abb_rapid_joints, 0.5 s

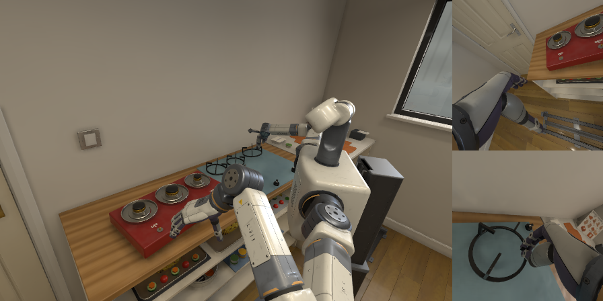R joints 77 107 -92 86 51 -59 76, 314 -808 92, 1 -11 -99, 18 -98 11, 0, tips 16 40 123, 24 54 126, 6 53 125, -10 40 60, -21 40 54. L joints 104 82 -69 136 87 -91 53, 400 300 292, 0 0 -100, -100 0 0, 96, tips 15 12 123, 21 -106 124, 4 -106 125, -13 -107 122, -28 -104 102. Torso joints 693. Base. Camera 255 729 754, 18 -89 -42, -97 -22 6
T_ROB_R: MoveAbsJ [77.4,106.5,-91.9,86.1,51.3,-59.0,76.0], vmax, fine, tool0;
T_ROB_R: g_MoveTo 0.0;
T_ROB_R: Set_thumb [15.8,40.0,123.4];
T_ROB_R: Set_index [24.0,54.1,125.7];
T_ROB_R: Set_middle [6.1,53.2,124.7];
T_ROB_R: Set_ring [-9.9,40.2,60.2];
T_ROB_R: Set_little [-21.2,40.0,54.2];
T_ROB_L: MoveAbsJ [104.4,82.0,-69.0,135.6,86.8,-91.2,53.1], vmax, fine, tool0;
T_ROB_L: g_MoveTo 96.0;
T_ROB_L: Set_thumb [15.1,12.0,123.1];
T_ROB_L: Set_index [21.1,-105.7,124.2];
T_ROB_L: Set_middle [4.0,-106.2,125.3];
T_ROB_L: Set_ring [-12.5,-106.9,121.5];
T_ROB_L: Set_little [-28.1,-104.4,102.2];
Set_torso [693.0];
Set_base [0.0,0.0,0.0];

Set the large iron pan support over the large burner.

T_ROB_R: MoveAbsJ [80.8,107.2,-78.1,97.8,52.0,-78.1,73.7], vmax, fine, tool0;
T_ROB_R: Set_thumb [24.8,90.9,81.4];
T_ROB_R: Set_index [15.4,22.4,106.2];
T_ROB_R: Set_middle [3.6,24.9,104.5];
T_ROB_R: Set_ring [-9.8,42.0,55.8];
T_ROB_R: Set_little [-21.5,41.8,50.4];
T_ROB_L: MoveAbsJ [104.3,82.1,-69.0,135.6,86.8,-91.1,53.0], vmax, fine, tool0;
Set_base [0.1,0.1,0.0];
